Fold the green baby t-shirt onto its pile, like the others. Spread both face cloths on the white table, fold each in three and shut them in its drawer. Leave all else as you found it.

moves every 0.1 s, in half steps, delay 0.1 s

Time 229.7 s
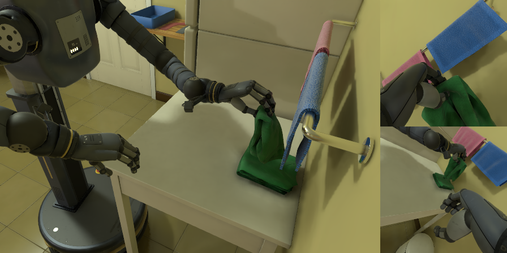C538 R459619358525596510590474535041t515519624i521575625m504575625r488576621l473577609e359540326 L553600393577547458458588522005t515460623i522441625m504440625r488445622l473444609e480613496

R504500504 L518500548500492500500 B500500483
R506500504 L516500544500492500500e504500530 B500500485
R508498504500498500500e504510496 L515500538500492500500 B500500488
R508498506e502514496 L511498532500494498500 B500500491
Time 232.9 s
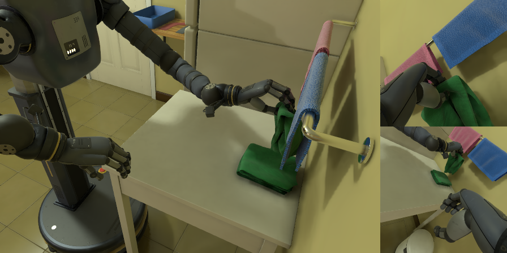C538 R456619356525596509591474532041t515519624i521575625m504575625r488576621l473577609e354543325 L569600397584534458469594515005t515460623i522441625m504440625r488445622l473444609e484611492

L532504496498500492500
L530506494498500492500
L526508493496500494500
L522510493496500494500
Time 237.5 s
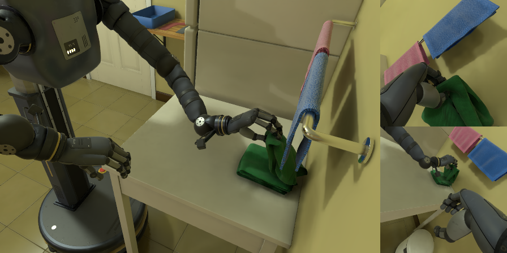C538 R456619356525596509591474532041t515519624i521575625m504575625r488576621l473577609e354543325 L561618390587527458476596512005t515460623i522441625m503440625r488445622l473444609e481613486

L484514509500500502500
L490508505
hold
hold
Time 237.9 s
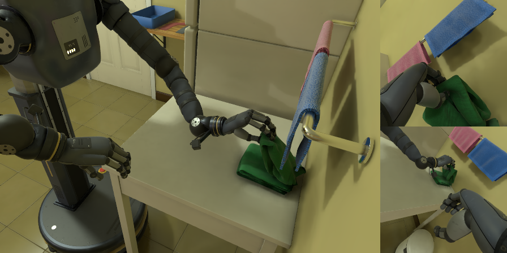C538 R456619356525596509591474532041t515519624i521575625m504575625r488576621l473577609e354543325 L558620392586527458475596512005t515460623i522441625m503440625r488445622l473444609e480614488

hold
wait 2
L500488500500500502500
L500476500502500504500
L500470500502500504500
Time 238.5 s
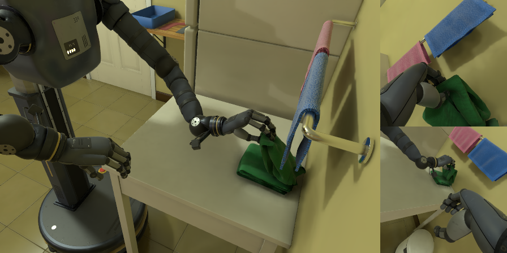C538 R456619356525596509591474532041t515519624i521575625m504575625r488576621l473577609e354543325 L558619391586528458474596512005t515460623i522441625m503440625r488445622l473444609e481614489

L498470500502500504500
L498470498502502504500
L500468498502502506500
L498466498502500506500
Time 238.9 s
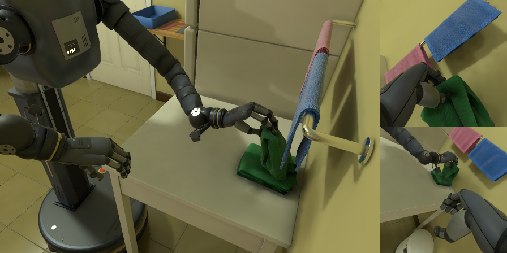C538 R456619356525596509591474532041t515519624i521575625m504575625r488576621l473577609e354543325 L558613391585532458471595514005t515460623i522441625m503440625r488445622l473444609e482613491

L494466498504500508500e510492507
L484464499505500510500e511492511
L476462501505500510500
L470466504505500510500
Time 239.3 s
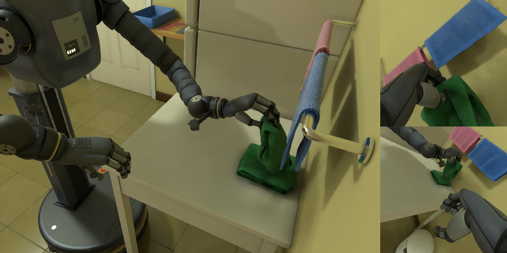C538 R456619356525596509591474532041t515519624i521575625m504575625r488576621l473577609e354544325 L556605391582539459465592517005t515460623i522441625m504440625r488445622l473444609e484612493

L464472502507500512500
L460484502507500512500
L458494504505500510500
L454500504504500508500t502486495
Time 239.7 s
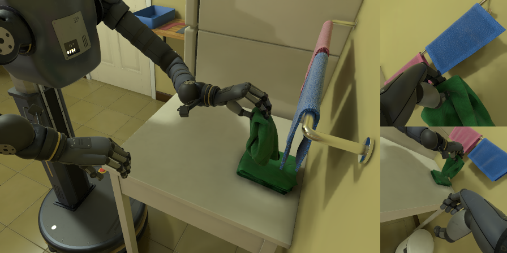C538 R456619356525596509591474532041t515519624i521575625m504575625r488576621l473577609e354543325 L547601391579548460457588522005t515460623i522441625m504440625r488445622l473444609e483613495

L450502505504500508500
L448504507502498508500e492508506
L450506507502498508500i499510497m501506498
L454510506504500506500
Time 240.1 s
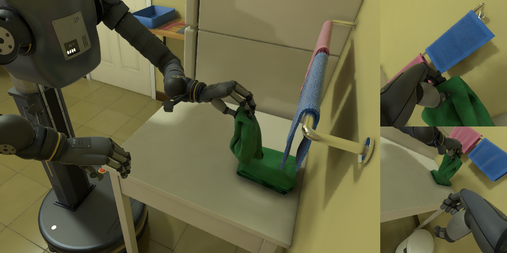C538 R456619356525596509591474532041t515519624i521575625m504575625r488576621l473577609e354543325 L538601393576553462453585523005t515460623i522441625m504440625r488445622l473444609e482615496

L460516506502500506500r500501500
L464528506502500504500i499511496r500502500
L466540506502500504500t502485494l500501500
L470546508502500504500
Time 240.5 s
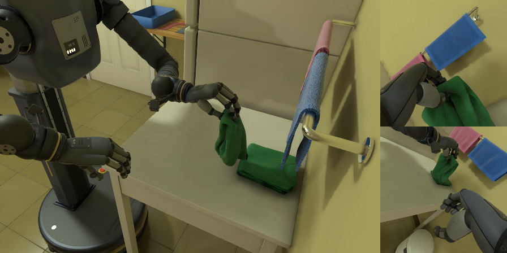C538 R456619356525596509591474532041t515519624i521575625m504575625r488576621l473577609e354543325 L528607394574557464449582525005t515461623i522442625m504441625r487446622l473444609e477620498

L470548510r500501499e483520515
L471546512502500504500e485518515
L469544512502500506500e483518515
L469542512502500506500
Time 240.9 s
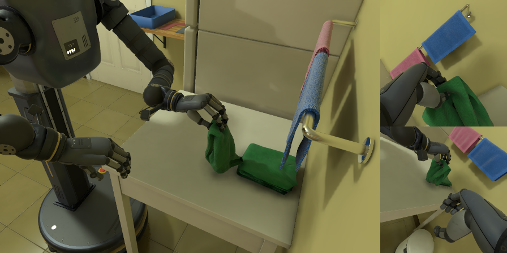C538 R456619356525596509591474532041t515519624i521575625m504575625r488576621l473577609e354543325 L521617396572560464447580527005t515461623i522442625m504441625r487446622l473445609e474624501

L469540514502500504500
L467538514502500504500m500506498
L467538514502500506500
L469536516502500504500
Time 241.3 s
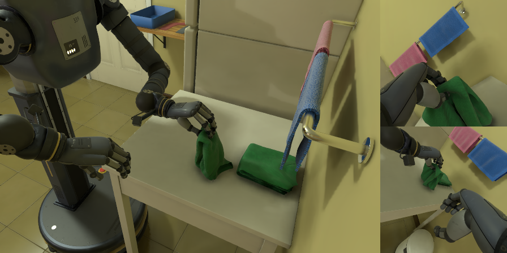C538 R456619356525596509591474532041t515519624i521575625m504575625r488576621l473577609e354543325 L514626399570563465444578528005t515461623i521442625m504441625r487446622l473445609e469628504

L469536516502500504500
L469536516502500506500e485510517
L471536518502500506500e487508517
L471536518502500504500e485510517
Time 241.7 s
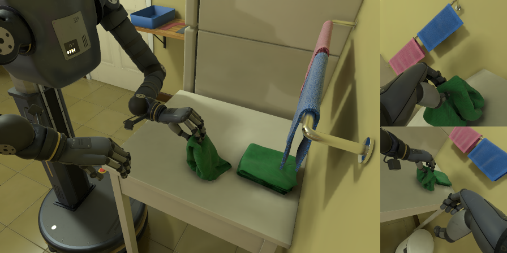C538 R456619356525596509591474532041t515519624i521575625m504575625r488576621l473577609e354543325 L507634403567566466441575529005t515461623i521442625m504441625r487447622l473445609e465631508

L471532516502500504500
L471528516502500504500
L471526516502500504500
L471524518502500504500
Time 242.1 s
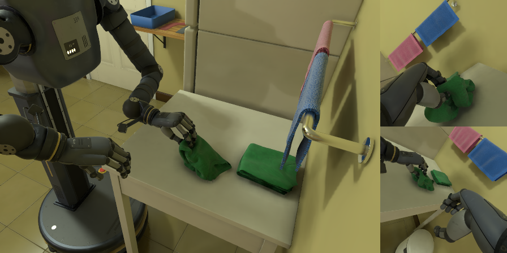C538 R456619356525596509591474532041t515519624i521575625m504575625r488576621l473577609e354543325 L500641406565568467439573530005t515461623i521442625m504441625r487447622l473445609e461633511

L473518515502500504500
L473516515
L473514515502500502500
L471512516
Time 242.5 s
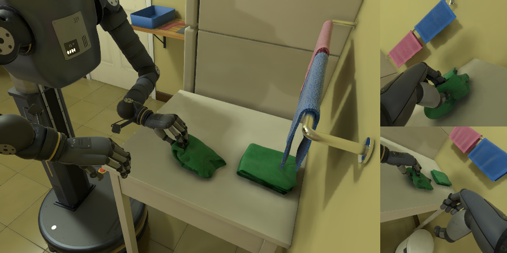C538 R456619356525596509591474532041t515519624i521575625m504575625r488576621l473577609e354543325 L494645410564570468437571531005t515461623i521442625m504441625r487447622l473445609e457635515

L473508515500500502500e491502511
L475508513500500504500e493502510
L477508513e490502509
L477506513
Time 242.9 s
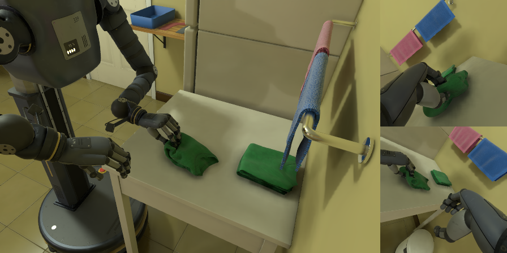C538 R456619356525596509591474532041t515519624i521575625m504575625r488576621l473577609e354543325 L489647412563571468436570532005t515461623i521442625m504441625r487446622l473445609e455635517

L481504511
L488504507502500502500
hold
hold
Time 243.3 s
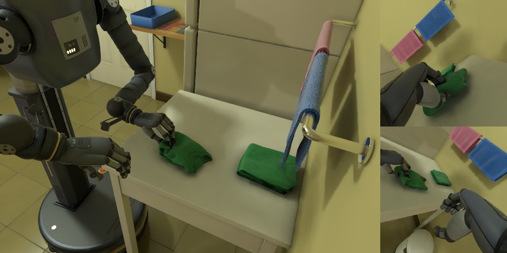C538 R456619356525596509591474532041t515519624i521575625m504575625r488576621l473577609e354543325 L485648415562572469436569532005t515461623i521442625m504441625r487446622l473445609e453636518

hold
Lt502486495i499509497
L498500500t502487495m500505498
Lt501491497i499506498m500503499r500499500l500498500
L496500500t500500499i500500499m500499499r500494500l500493500
L496500500t500507501i500496500m500496500r500492500l500491500
L496500500r500493500
